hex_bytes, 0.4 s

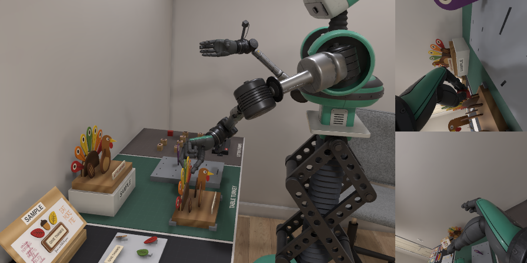R 80 131 1628, -37 1 -93, -93 5 37, 96, tips 15 -12 123, 21 106 124, 4 106 125, -13 107 122, -28 104 102. L 0 505 1159, -12 55 -83, 99 9 -9, 0, tips 14 -38 124, 23 -50 125, 6 -53 124, -10 -38 58, -22 -42 51. Base. Camera 589, 2 30 95, 100 -5 0

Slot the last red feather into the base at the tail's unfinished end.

8008008008008008000008008008008008008008008008008008008008008008007EF801854800800800FFF800800800800800800800800800800800800800800800800800800
